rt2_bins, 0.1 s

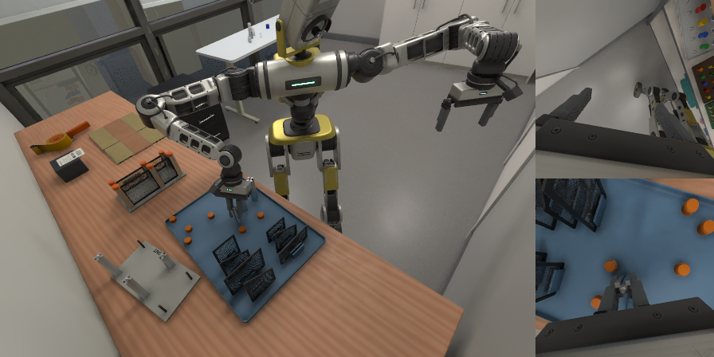R 390 -274 874, 32 -10 -94, -29 -96 0, 19. L 301 431 1069, 0 0 -100, 0 -100 0, 110. Base. Camera 923 -84 1551, -71 -8 -70, 2 99 -13

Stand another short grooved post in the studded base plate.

0 136 123 134 128 128 124 255 128 128 128 128 128 128 0 128 128 128
